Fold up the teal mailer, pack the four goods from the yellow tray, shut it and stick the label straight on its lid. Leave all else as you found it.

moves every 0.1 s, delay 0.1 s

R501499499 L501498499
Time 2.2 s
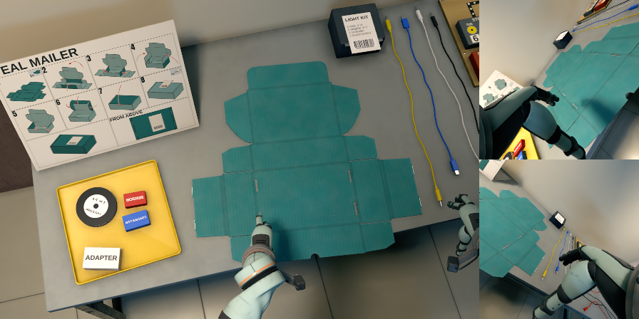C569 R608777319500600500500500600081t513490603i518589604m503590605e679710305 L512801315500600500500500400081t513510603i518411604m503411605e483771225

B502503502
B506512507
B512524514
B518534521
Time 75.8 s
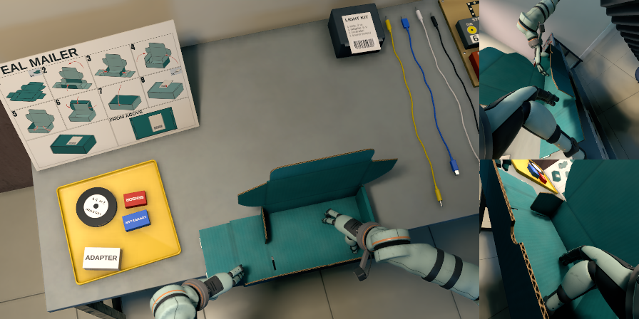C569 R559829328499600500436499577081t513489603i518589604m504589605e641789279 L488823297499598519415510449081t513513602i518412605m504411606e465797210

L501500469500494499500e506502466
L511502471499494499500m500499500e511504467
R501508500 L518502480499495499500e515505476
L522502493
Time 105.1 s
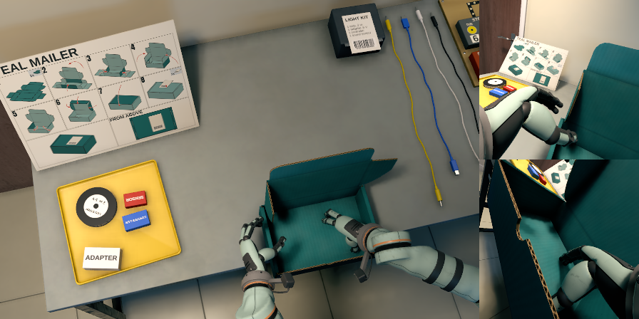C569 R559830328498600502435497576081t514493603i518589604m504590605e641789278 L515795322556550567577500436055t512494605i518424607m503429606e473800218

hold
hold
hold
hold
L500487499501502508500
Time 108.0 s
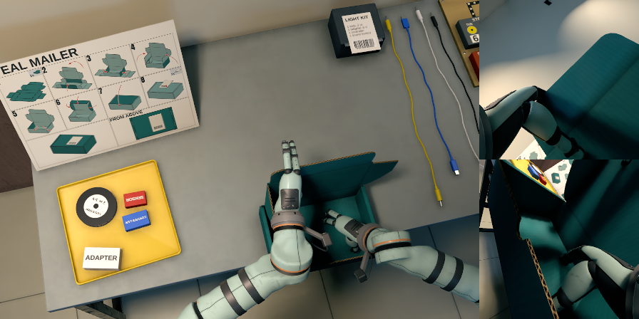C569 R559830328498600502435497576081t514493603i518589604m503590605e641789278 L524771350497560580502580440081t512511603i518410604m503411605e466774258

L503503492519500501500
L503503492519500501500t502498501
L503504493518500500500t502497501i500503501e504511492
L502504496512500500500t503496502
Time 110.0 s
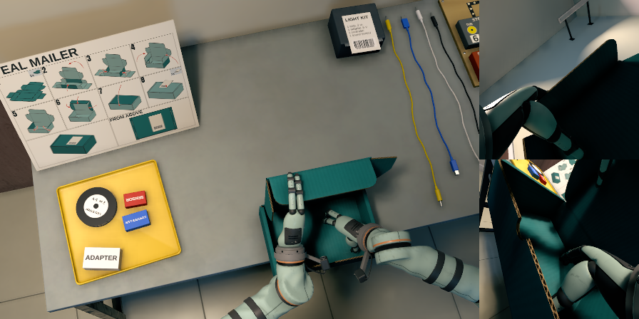C569 R559830328498600502435498576081t514493602i518589604m504590605e641789279 L527783341497524597501597476081t513511603i517414605m503411605e470787247

L496511516i500504501
L496510516i500504501
L496509516i500505501
L497507511
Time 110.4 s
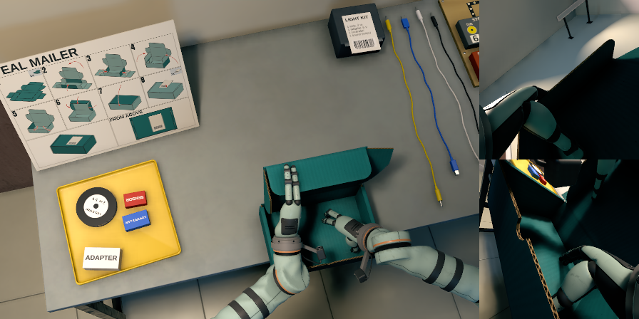C569 R559830328498600502435497576081t514493602i518589604m504590605e641789279 L526787348497524597501597476081t513511603i517414605m503411605e473786250

L498504505i500508502
Li500510502
L499501501i500511503
L501494494i500512503
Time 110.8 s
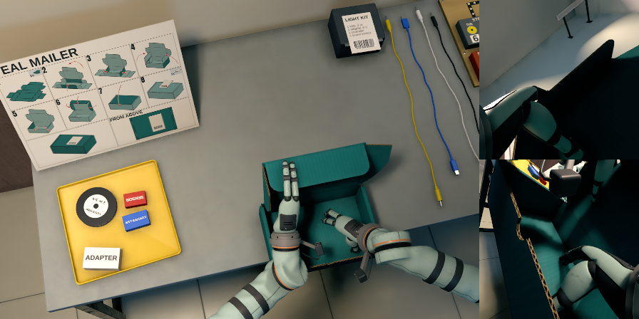C569 R559830328498600502435497576081t514493602i518589604m503590605e641789279 L525788349497524597501597476081t513511603i518413605m503411605e474786252

L503485485i500513503
L503478484
L502473488i500506501e490495498
L501473491i500501500
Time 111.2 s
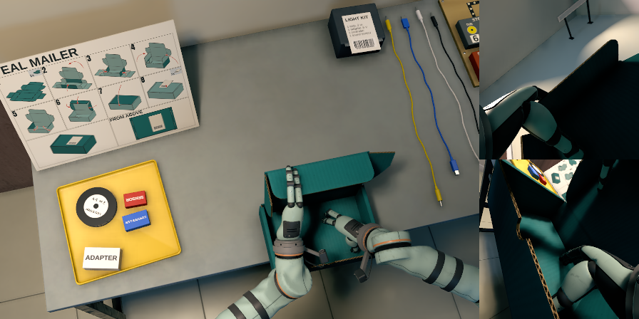C569 R559830328498600502435497576081t514493602i518589604m503590605e642789279 L527781344497524597501597476080t512511603i517425607m503411605e471786249

L501477492i500498499
L503484485i500494499
L505490476i500488498
L503495481i500488498
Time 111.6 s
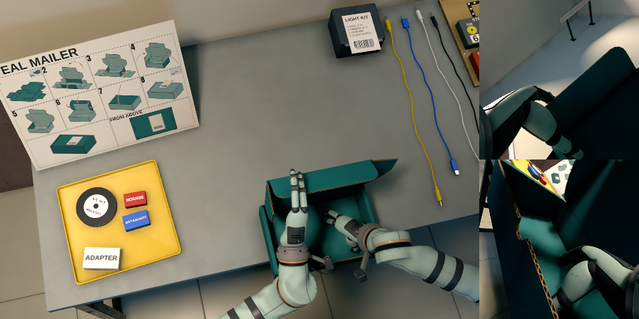C569 R559830328498600502435497576081t514493602i518589604m504589605e642789278 L528772337497524597501597476081t512511603i517422607m503411605e468785248

L501498493
Li500496499
hold
hold
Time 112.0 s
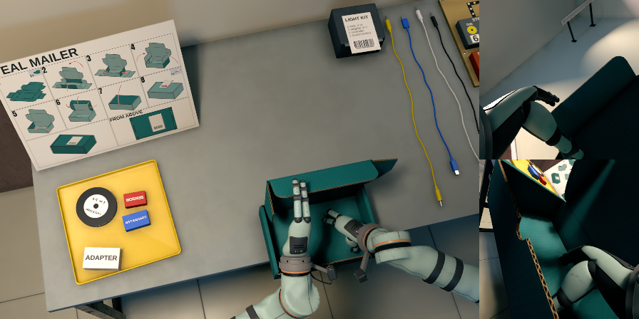C569 R559830328498600502435497576081t514493602i518589604m504589605e642789278 L529771334497524597501597476081t512511603i518412605m503411605e468786245

hold
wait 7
R501487498t500511504i500492502m500495501 L501499490493502498500e493498497
R503465498t499516502i500486501m500490500 L503499479486504497500
R504450498t498516501i500485501m500490499 L505498474483505497500
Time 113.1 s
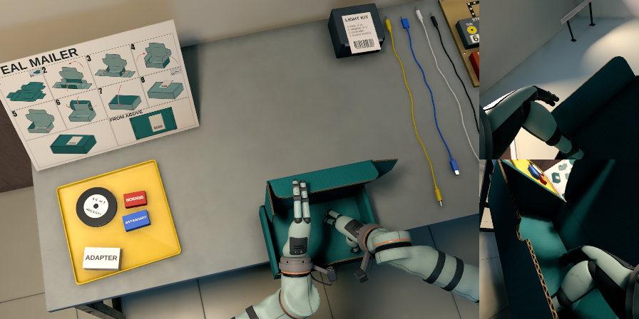C569 R559828328499600501435499576080t515495603i518588604m504588606e642789279 L529772332498528596502596472081t512511603i518411604m503411605e466786245

R508450496499501500500t498509500i500489500m500490499 L506499473483505496500
R513461498498503504500t499507500i500489500m500488500 L506502474484505496500
R518474501496504509500t500506500i500490500m500488500 L507506476484505497500e496501493
R522485505494506512500t500501500i500495500m500488500 L507509479484505497500e497501494
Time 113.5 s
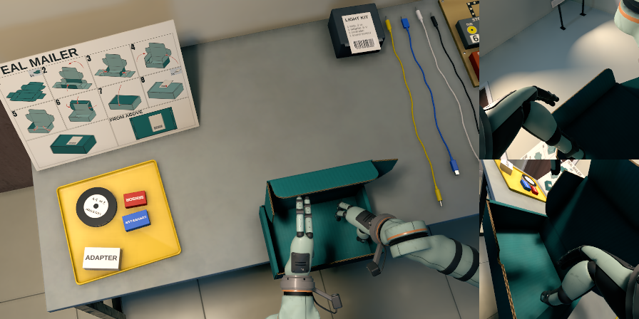C569 R562809327497600499437499578051t513510605i518571605m504575605e646783283 L531773321507552585504585448081t512511603i518411604m503411605e464787239

R525491506493507514500t500502500i500496500m500495500 L507511481484505497500e499502494
R526493506494508514500t500502500m500496500 L507514482483505496500e500503495
R527494506494508514500t501515497i500489498m500496499 L507515483483505496500e501503496
R527494506494508514500t500501500i500499500m500498500 L507517488484505497500e501501499
